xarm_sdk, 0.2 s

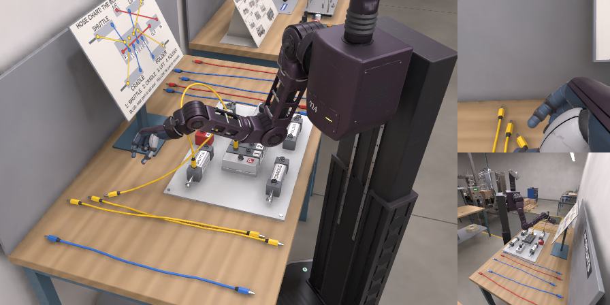R 509 -281 1022, 63 25 -74, 42 -91 5, 14, tips 13 20 105, 13 58 105, 5 36 62, -8 34 55, -18 33 50. Base. Camera 725 696 1839, -35 -69 -64, -89 46 -1
arm.set_servo_cartesian([509.0, -281.3, 1022.5, 176.1, -42.3, 27.3])
arm.set_gripper_position(149)
arm.move_thumb(12.8, 20.5, 104.5)
arm.move_index(13.2, 58.2, 105.1)
arm.move_middle(5.2, 36.1, 62.3)
arm.move_ring(-8.0, 34.0, 55.2)
arm.move_little(-18.1, 32.6, 50.1)
base.move(0.0, 0.0, 0.0)

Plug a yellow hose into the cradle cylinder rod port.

arm.set_servo_cartesian([526.8, -298.7, 985.2, 184.8, -37.0, 7.2])
arm.set_gripper_position(148)
arm.move_thumb(13.0, 20.5, 104.5)
arm.move_index(13.1, 58.3, 105.1)
arm.move_middle(5.1, 36.1, 62.4)
arm.move_ring(-8.1, 34.3, 54.3)
arm.move_little(-17.9, 32.6, 50.2)
base.move(0.0, -0.1, 0.0)
